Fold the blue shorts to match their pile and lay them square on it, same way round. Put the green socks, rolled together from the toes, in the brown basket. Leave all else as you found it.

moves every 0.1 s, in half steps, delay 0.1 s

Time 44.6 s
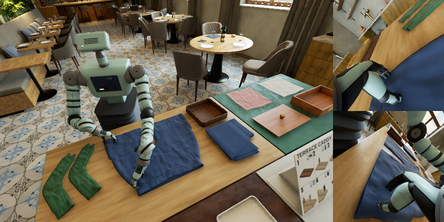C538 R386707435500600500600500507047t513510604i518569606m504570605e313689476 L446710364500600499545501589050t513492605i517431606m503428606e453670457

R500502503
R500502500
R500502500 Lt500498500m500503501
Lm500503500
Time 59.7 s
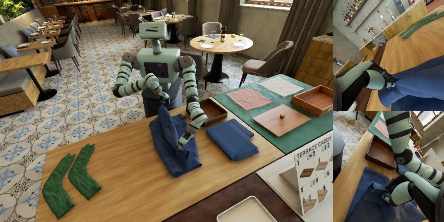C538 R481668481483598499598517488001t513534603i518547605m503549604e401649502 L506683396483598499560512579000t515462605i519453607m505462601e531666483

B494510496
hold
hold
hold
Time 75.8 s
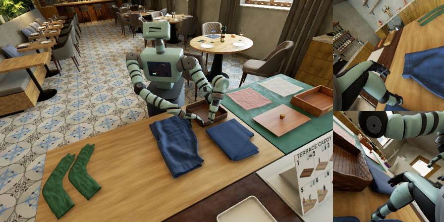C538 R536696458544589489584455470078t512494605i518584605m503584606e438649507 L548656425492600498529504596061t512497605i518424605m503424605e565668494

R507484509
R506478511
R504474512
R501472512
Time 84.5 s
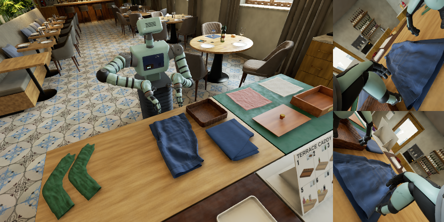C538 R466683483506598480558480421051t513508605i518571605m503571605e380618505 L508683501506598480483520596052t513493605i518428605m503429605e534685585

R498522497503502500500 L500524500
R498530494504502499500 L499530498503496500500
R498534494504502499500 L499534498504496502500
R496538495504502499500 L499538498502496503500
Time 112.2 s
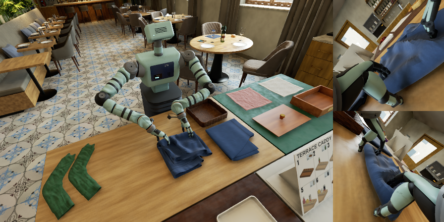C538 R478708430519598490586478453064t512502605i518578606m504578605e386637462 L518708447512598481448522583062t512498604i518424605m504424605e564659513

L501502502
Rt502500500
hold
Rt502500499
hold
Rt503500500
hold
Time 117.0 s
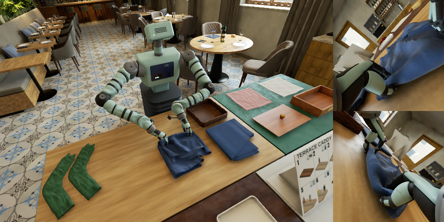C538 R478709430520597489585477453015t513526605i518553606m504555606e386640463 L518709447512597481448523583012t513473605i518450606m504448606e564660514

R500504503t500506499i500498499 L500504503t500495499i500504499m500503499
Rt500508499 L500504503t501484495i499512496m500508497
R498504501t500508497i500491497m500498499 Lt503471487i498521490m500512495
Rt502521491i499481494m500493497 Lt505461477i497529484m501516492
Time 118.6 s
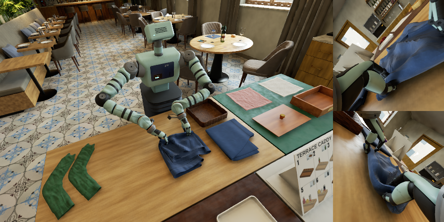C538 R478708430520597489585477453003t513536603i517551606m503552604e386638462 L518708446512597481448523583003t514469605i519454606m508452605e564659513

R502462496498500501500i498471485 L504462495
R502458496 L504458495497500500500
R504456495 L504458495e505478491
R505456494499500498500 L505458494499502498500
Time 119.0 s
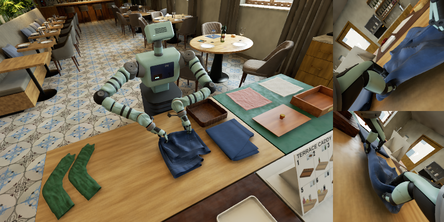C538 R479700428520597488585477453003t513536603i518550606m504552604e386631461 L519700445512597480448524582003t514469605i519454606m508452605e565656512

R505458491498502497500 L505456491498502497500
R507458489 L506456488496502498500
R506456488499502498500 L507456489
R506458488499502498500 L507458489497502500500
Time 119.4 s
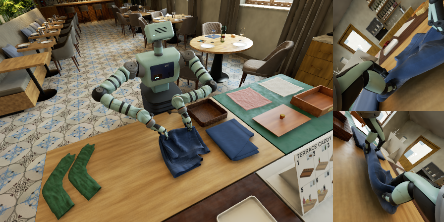C538 R480693426521597487584475452003t513536603i518550606m504552605e386627461 L520692442514597478450526583003t514469605i519454606m508452605e566653511

R506458488498502497500 L506458488496502498500
R506462488m500489495 L507462489496502498500e504476492
R507464489499502498500 L507464489e505474491
R507468489499502498500 L507466489497502500500
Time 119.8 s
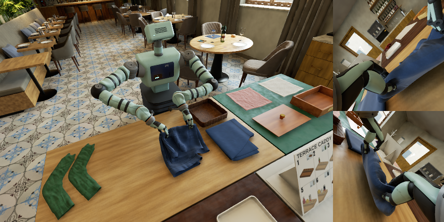C538 R481684422523596486583473451003t513536603i518550606m504552605e386622460 L521684439514596476451528583003t514469605i519454606m508452605e567648509

R505472491499502498500 L505470491
R504480495
L501492502
L501496504499500498500
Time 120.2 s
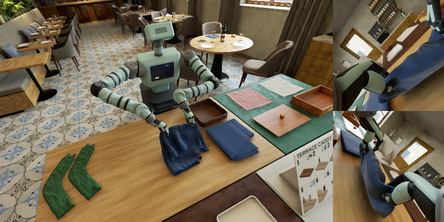C538 R482679420524596486582472450003t513536603i518550606m503552605e387618460 L522679436514596475452529583003t514469605i519454606m508452605e567645508

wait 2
Ri497471485
hold
L502496503
R501498504t505532480
Rm501489495
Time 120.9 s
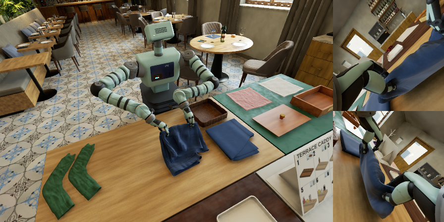C538 R482679420524596485582472450003t513536603i518550606m503552605e387618460 L522679436515596475452529583003t514469605i519454606m508452605e567645508

R501496504
hold
Rm500488494
hold
L501496502
R503486498499500498500 L503488498500502500500
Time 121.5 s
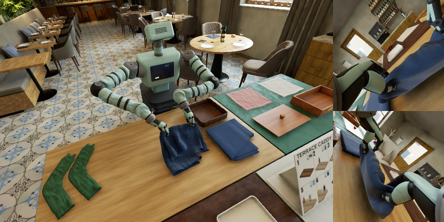C538 R482679420524596485582472450002t514536603i519550606m504551605e387618460 L522679436515596475452529583003t514469605i519454606m508452605e568645508

R505474491498502497500 L505474491497504500500
R507466487496504498500 L509464485
R509462485496504498500 L509462483496504498500
R509458485498504497500e510474497 L508458484496506498500
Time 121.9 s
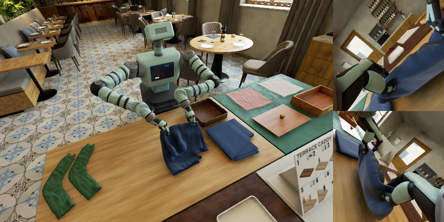C538 R484674417525595483581470449002t514536603i519550606m504551605e387617460 L523674433515595473454530583003t514469605i519454606m508452605e568643508

R509454485498504497500 L508454484496506498500
R507450487496504495500 L509452485496504498500
R507450489496504495500 L509452485496506498500
R507450489498504497500 L507450487496506498500e506468495
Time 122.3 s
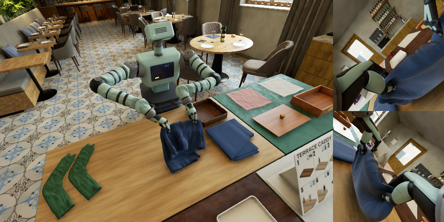C538 R485663413528594481578466447002t514536603i519550606m504551605e389610460 L525663428515594470459534585003t514469605i519454606m508452605e569636506

R507448489498504497500 L507448487497506500500
R507448492 L507448489497506500500
R507450492497504500500 L507450489497504500500
R505452494497504500500 L507452492497504500500
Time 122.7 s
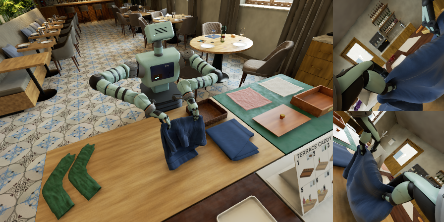C538 R487653410529593479576464446002t514536603i519550606m504551605e390605460 L527653425514594468462535586003t514469605i519454606m508452605e570630506

R505454496498504497500 L505454494496504498500
R503456498 L505458496496504498500
R502462499499502498500 L503462498497504500500
R501474502 L503474500
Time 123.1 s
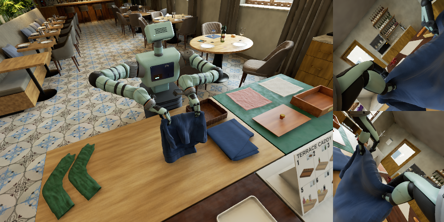C538 R487645409530593477574463445002t513536603i519550606m504551605e390602461 L527645423514593466465537586003t514469605i519454606m508452605e570626505

hold
hold
hold
hold
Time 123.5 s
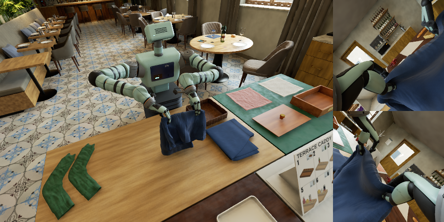C538 R487643409530593477574462444002t513536603i519550606m504551605e390601461 L528643423514593465465537586003t514469605i519453606m508452605e571625505

hold
hold
hold
hold
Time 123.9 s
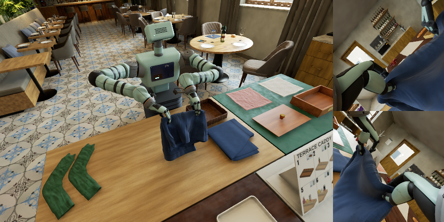C538 R487643409530593477574462444002t513536603i519550606m504551605e390601461 L528643423514593465465537586003t514469605i519453606m508452605e571625505

hold
hold
hold
hold
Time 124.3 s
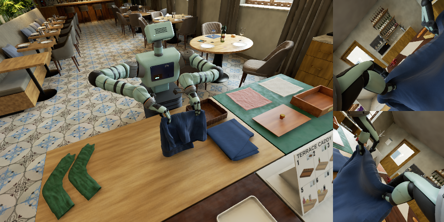C538 R487643409530593477574462444002t513536603i519550606m504551605e390601461 L528643423514593465465537586003t514469605i519453606m508452605e571625505

hold
hold
hold
hold
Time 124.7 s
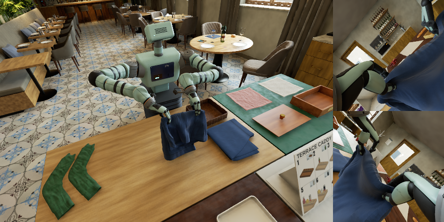C538 R487643409530593477574462444002t513536603i519550606m504551605e390601461 L528643423514593465465537586003t514469605i519453606m508452605e571625505

hold
hold
hold
hold
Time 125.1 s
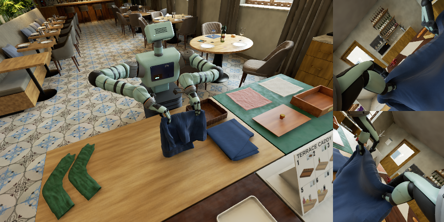C538 R487643409530593477574462444002t513536603i519550606m504551605e390601461 L528643423514593465465537586003t514469605i519453606m508452605e571625505

hold
hold
hold
hold
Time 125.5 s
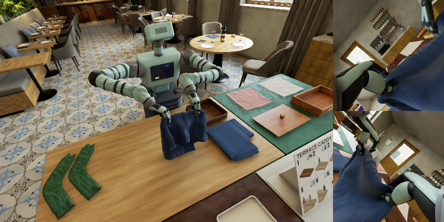C538 R487643409530593477574462444002t513536603i519550606m504551605e390601461 L528643423514593465465537586003t514469605i519453606m508452605e571625505

hold
hold
hold
hold
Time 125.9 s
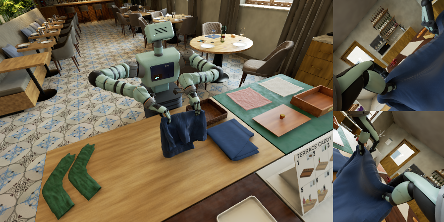C538 R487643409530593477574462444002t513536603i519550606m504551605e390601461 L528643423514593465465537586003t514469605i519453606m508452605e571625505

hold
hold
hold
hold
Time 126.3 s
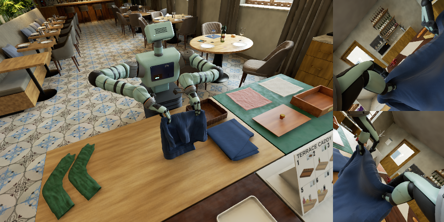C538 R487643409530593477574462444002t513536603i519550606m504551605e390601461 L528643423514593465465537586003t514469605i519453606m508452605e571625505

hold
hold
hold
hold
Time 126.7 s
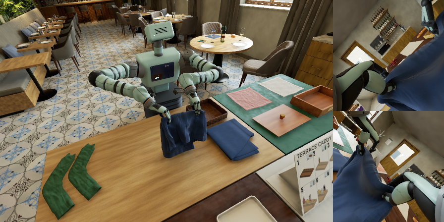C538 R487643409530593477574462444002t513536603i519550606m504551605e390601461 L528643423514593465465537586003t514469605i519453606m508452605e571625505

hold
hold
hold
hold
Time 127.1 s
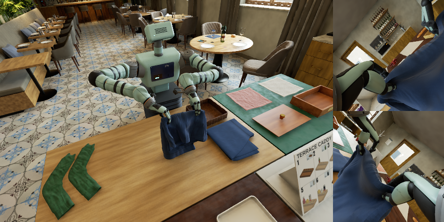C538 R487643409530593477574462444002t513536603i519550606m504551605e390601461 L528643423514593465465537586003t514469605i519453606m508452605e571625505

hold
hold
hold
hold
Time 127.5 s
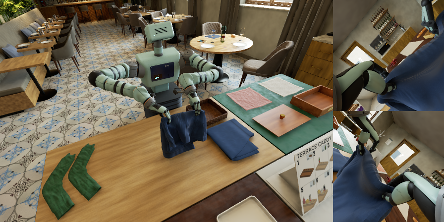C538 R487643409530593477574462444002t513536603i519550606m504551605e390601461 L528643423514593465465537586003t514469605i519453606m508452605e571625505

hold
hold
hold
hold
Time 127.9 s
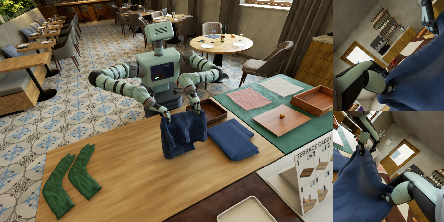C538 R487643409530593477574462444002t513536603i519550606m504551605e390601461 L528643423514593465465537586003t514469605i519453606m508452605e571625505

hold
hold
hold
hold
hold
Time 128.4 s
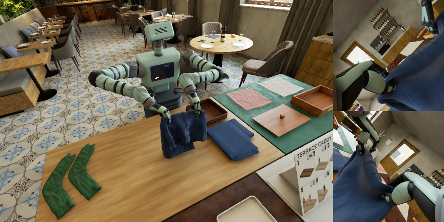C538 R487643409530593477574462444002t513536603i519550606m504551605e390601461 L528643423514593465465537586003t514469605i519453606m508452605e571625505

hold
hold
R501482504500504500500 L501482502500502500500
R501468507501508502500 L502468499500504500500
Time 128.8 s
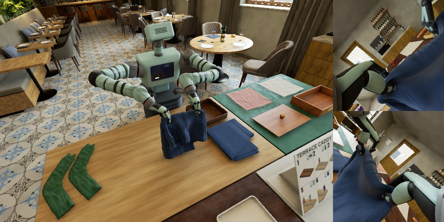C538 R487643409530593477574462444002t513536603i519550606m504551605e390601461 L528643423514593465465537586003t514469605i519453606m508452605e571625505

R500462510500510503500 L503460498500506500500e500476500
R501460512500510503500 L503460498500506500500e500474500
R501458512502510503500 L503458498497506500500
R500458510502510503500 L502458499
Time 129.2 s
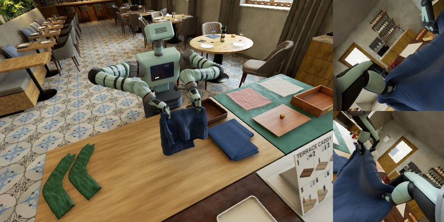C538 R487636410527593476571463439002t513536603i519549606m504551605e390598462 L528636421513593465468537587003t514469605i519453606m508452605e571620505

R502460509501510502500 L502460499500504500500
R501466507501508502500 L502466499500504500500
R501478507 L501480502
R501492504500502500500
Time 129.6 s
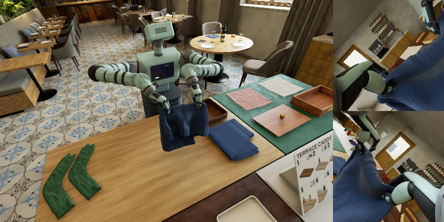C538 R487628411524594476567466434002t513536603i519549606m504551605e391593463 L528628420512593465471537588003t514469605i519453606m508452605e570616505

hold
hold
hold
B499503497
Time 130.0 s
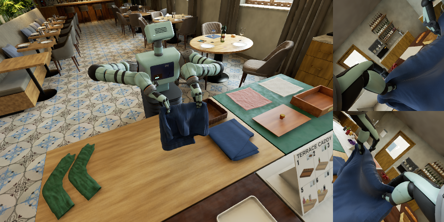C538 R487628411524594476566466433002t513536603i519549606m504551605e391593463 L528628420512593464471537588003t514469605i519453606m508452605e570616505

L501494504 B496511492
B492522484
B489532477
B486541470
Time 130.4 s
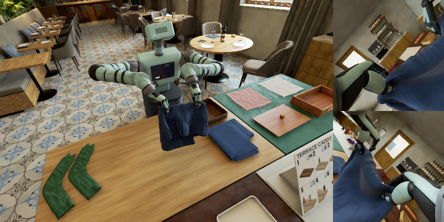C538 R486629413524594476564466431002t513536603i519549606m504551605e393593468 L527628421511593465474537589003t514469605i519453606m508452605e573616506

R507492509 B484549464
B482555460
L501498502500502500500 B481559457
B480562455
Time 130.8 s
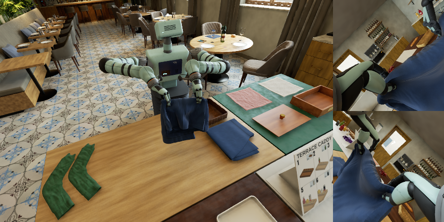C538 R488628427521594473557466425002t513536603i519549606m504551605e400593491 L530628431507593463483538591003t514469605i518454606m508452605e584616509

B479563454
B480561455
B481558457
B482554461
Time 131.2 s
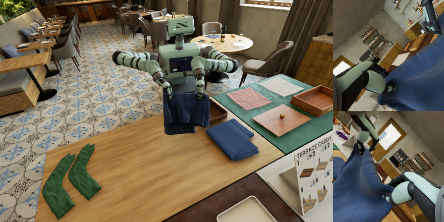C538 R493628445516594470545466417002t512536603i519549606m504551605e417593525 L535628442501593463498537593003t514469605i518454606m508453605e601616512

B484548466
B487540471
B490531477
B493521484
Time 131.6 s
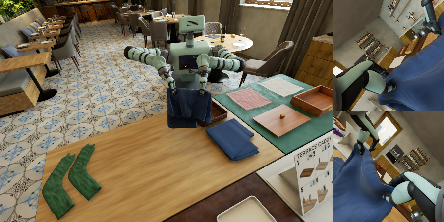C538 R497628455513594468537466414002t512536603i519549606m504551605e426593539 L539628449497593463507537592003t514469605i518454606m508453605e608616512

B496510492
hold
hold
hold
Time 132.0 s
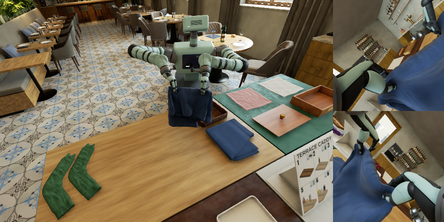C538 R498628458512594468534466412002t512536603i519549606m504551605e430593544 L540628451496593463509537592003t514469605i518454606m508453605e611616512

hold
hold
hold
hold
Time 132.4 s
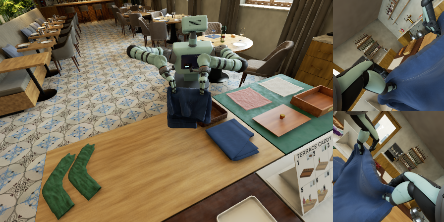C538 R497628458512594468534466412002t512536603i519549606m504551605e430593544 L539628451496593463509537592003t514469605i518454606m508453605e611616512

hold
hold
hold
hold
